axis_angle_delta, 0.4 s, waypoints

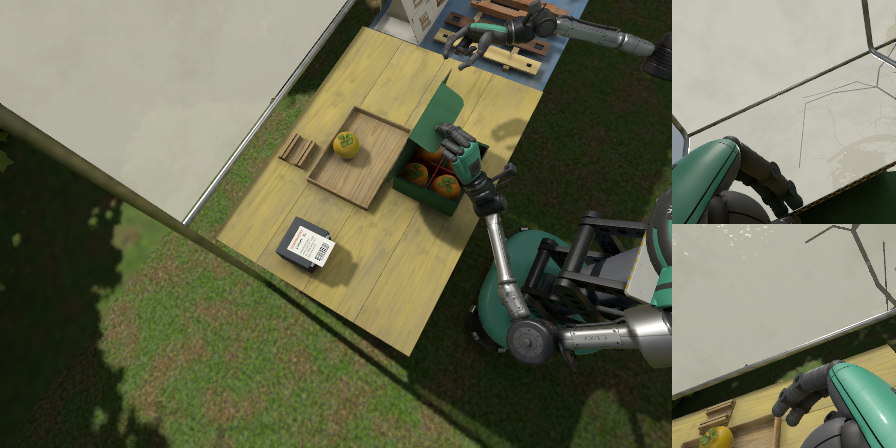R 681 -222 1022, 32 84 -44, 94 -32 8, 40, tips 15 19 124, 24 74 126, 6 74 125, -10 40 66, -21 39 59. L 612 22 1051, 95 -31 -3, -3 1 -100, 2, tips 15 -41 124, 24 -56 126, 6 -58 127, -10 -43 56, -22 -42 51. Base. Camera 520 545 1809, 25 -24 -94, -86 -50 -10

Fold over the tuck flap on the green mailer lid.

right position: 0.1 0.0 -0.1; rotation: 0.38 0.92 0.10 0.1; gripper: 4.0; thumb: 0.0 0.0 0.1; index: 0.0 0.0 0.0; middle: 0.0 0.0 0.0; ring: 0.0 0.0 0.0; little: 0.0 0.0 0.0
left position: 0.2 -0.1 -0.2; rotation: 0.02 -1.00 0.02 0.6; gripper: 0.0; thumb: 0.1 -1.0 -0.4; index: -0.1 0.6 -0.2; middle: 0.0 1.1 -0.5; ring: -0.1 0.0 0.0; little: 0.0 0.0 0.0
base: 0.0 0.0 0.0
